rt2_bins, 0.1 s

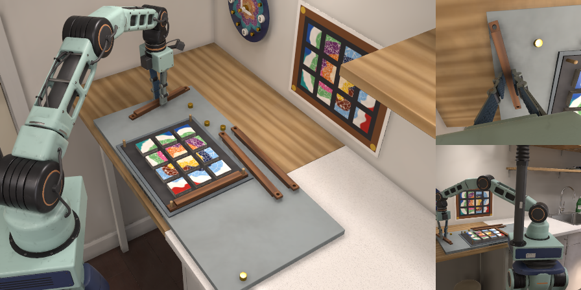R 306 600 46, -1 0 -100, 59 -80 0, 19. Base. Camera 305 -756 1000, 11 75 -65, 99 -14 0

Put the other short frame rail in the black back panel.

0 128 128 133 128 128 128 238 128 128 128
